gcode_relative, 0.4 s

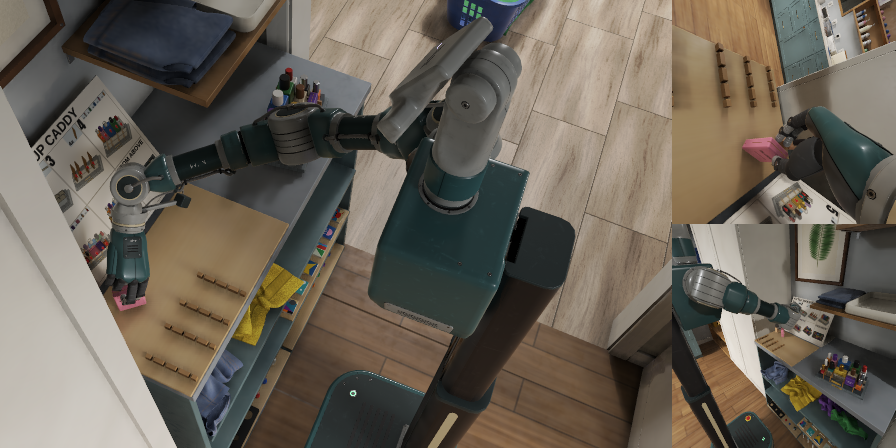R 581 106 81, 28 26 -92, -65 76 1, 21, tips 15 28 124, 24 64 126, 7 64 125, -10 42 56, -22 42 51. Base. Camera 42 571 1321, 15 -52 -84, -93 -36 6

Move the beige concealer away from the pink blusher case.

G91 G1 X2.4 Y17.4 Z32.7 A-2.5 B3.1 C-12.6 S26.3
M100 (thumb) -0.1 -1.6 -0.1
M100 (index) 0.0 2.5 -0.2
M100 (middle) 0.0 1.6 -0.1
M100 (ring) 0.5 -0.5 3.3
M100 (little) -0.6 -0.2 2.4
